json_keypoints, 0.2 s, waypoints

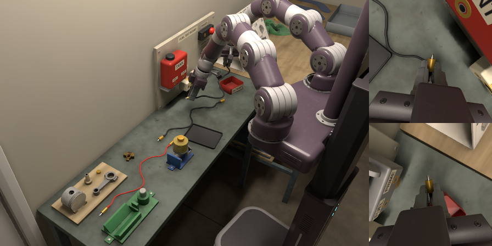R 598 -328 98, 21 -19 -96, -67 -74 0, 13. L 536 19 88, 20 23 -95, 76 -65 0, 13. Base. Camera -261 957 959, 51 -57 -64, -73 -68 3
{"right": {"points": [572.6, -305.8, 213.2, 608.8, -316.1, 98.1, 586.5, -340.7, 98.0]}, "left": {"points": [511.9, -9.2, 202.1, 548.9, 8.1, 88.0, 524.1, 29.6, 88.0]}, "base": [0.0, 0.0, 0.000]}

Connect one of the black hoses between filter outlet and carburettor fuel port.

{"right": {"points": [564.5, -311.2, 225.2, 599.2, -316.4, 110.1, 590.6, -334.5, 110.0]}, "left": {"points": [506.0, -17.7, 208.0, 542.0, -3.3, 94.0, 530.0, 12.8, 94.0]}, "base": [-0.1, -0.1, -0.001]}
